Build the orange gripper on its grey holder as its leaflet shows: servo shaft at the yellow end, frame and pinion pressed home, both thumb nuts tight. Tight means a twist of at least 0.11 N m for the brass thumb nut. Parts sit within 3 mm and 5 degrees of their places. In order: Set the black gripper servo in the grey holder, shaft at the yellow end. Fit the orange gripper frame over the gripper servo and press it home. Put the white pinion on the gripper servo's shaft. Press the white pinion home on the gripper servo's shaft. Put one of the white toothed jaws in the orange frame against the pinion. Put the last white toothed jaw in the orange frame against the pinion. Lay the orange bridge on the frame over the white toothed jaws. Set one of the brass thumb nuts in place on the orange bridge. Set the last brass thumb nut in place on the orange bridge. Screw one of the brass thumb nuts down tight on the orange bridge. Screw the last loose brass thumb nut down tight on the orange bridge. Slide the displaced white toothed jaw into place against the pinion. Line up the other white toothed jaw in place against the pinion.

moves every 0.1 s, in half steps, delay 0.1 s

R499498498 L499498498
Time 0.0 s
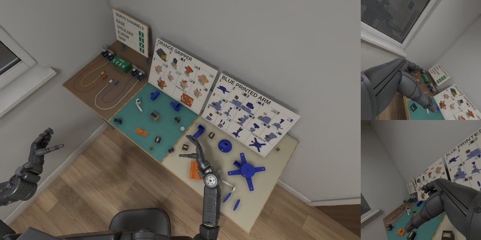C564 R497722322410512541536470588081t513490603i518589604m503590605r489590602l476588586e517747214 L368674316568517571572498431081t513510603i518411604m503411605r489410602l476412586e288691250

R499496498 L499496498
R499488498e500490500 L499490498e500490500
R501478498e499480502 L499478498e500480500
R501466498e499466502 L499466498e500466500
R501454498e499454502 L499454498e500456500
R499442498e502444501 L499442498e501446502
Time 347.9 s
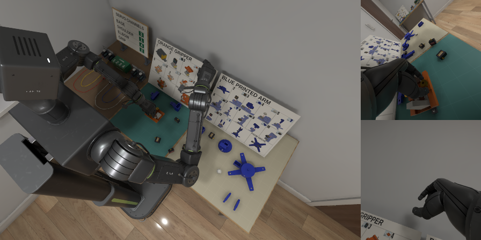C564 R518664395494554584548427550011t513523604i513556605m506536562r491533556l482534549e497699286 L448742375500600500412500548011t512477605i513443606m506464559r492465554l482466549e370665420

Lr500501501
Lt500495500i501508499
Lt500499500i501504499
Lt500494498i501508497m500500499
Lt501490496i502511496m500500497r500500497l500500498
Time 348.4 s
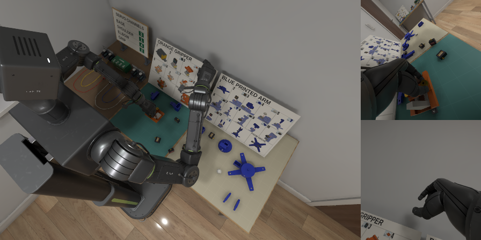C564 R518664395494554584548427550011t513523604i513556605m506536562r491533556l482534549e497699286 L448742375500600500412500548006t512475605i513448606m505464562r492466555l482467550e370665420

Lt501490497l501500498
Lm500500497
Li501510497m500500497r500500498l501500498
Lr500500498
hold
Lt502490497m500500497r500500498l500500498
hold
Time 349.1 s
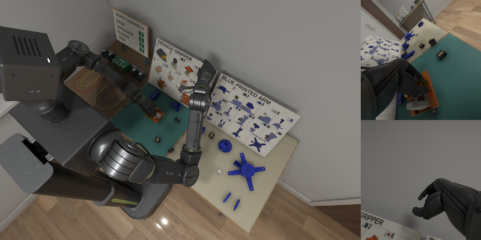C564 R518664395494554584548427550011t513523604i513556605m506536562r491533556l482534549e497699286 L448742375500600500412500548005t512474604i513449606m505463557r492466551l483467546e370665420

hold
Lm500500498r500499498l500499498
hold
hold
Lt502491498m500499499r499499499l500499499
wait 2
Lt501494498i501506498m500500501r500500501l500500501
Lt500503500i500497500m500501502r501501502l500501502
Lt500505500i500495500m500501503
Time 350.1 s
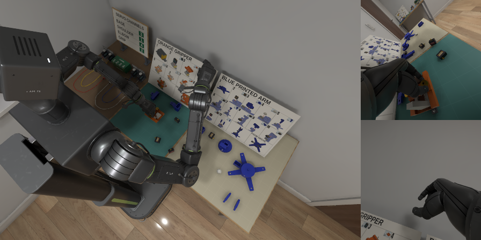C564 R518664395494554584548427550011t513523604i513556605m506536562r491533556l482534549e497699286 L448742375500600500412500548006t513474604i513449606m505462553r492465548l482465543e370665420

Lr500501502l501501502
Li499498500m500500502r500500502
Lt501501500
Lt501499500i499501500m500500502r500500502l500500501
Lt501496499i500504499
Lt501490498i502510498l500500501
Lt501487497i502513497
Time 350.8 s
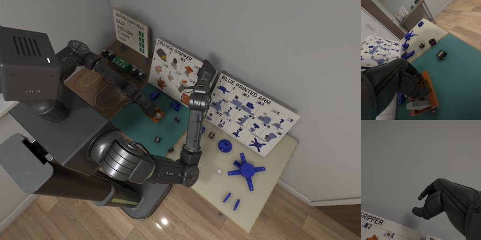C564 R518664395494554584548427550011t513523604i513556605m506536562r491533556l482534549e497699286 L448742375500600500412500548011t513477604i512445606m505463557r492466552l482467546e370665420

Lt498489498i502512498
Lm500500501r500500501
Lt498489498i502511497
Lt498489497i502512496
Lt498488497i503512496l500500501
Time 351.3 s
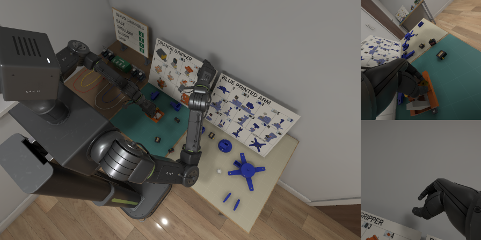C564 R518664395494554584548427550011t513523604i513556605m506536562r491533556l482534549e497699286 L448741375500600500412500548005t512474604i514449606m505463559r492466553l482467547e370665420

Lt498487497i503512496
Li503512496
Lt500486497i502513496
hold
Lt496498500i502503500
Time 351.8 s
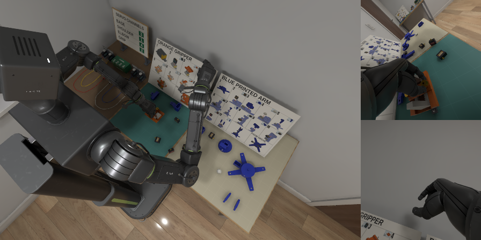C564 R518664395494554584548427550011t513523604i513556605m506536562r491533556l482534549e497699286 L448742375500600500412500548002t506471604i520451606m505463559r492466553l482467548e370665420

Lt495501500i503500500
Lt495502500i504498500
Lt499504500i501497499
Lt505506500i496494500
Lt510506500i490494500
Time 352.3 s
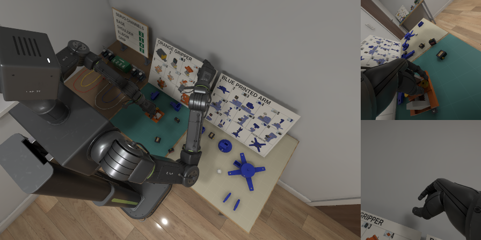C564 R518664395494554584548427550011t513523604i513556605m506536562r491533556l482534549e497699286 L448742375500600500412500548004t501473604i524450606m505463559r492466553l482467548e370665420

Lt512505500i489495500
Lt509500499i493500499
Lt504494499i497507499
Lt502488498i501512498
Lt500487498i501513498
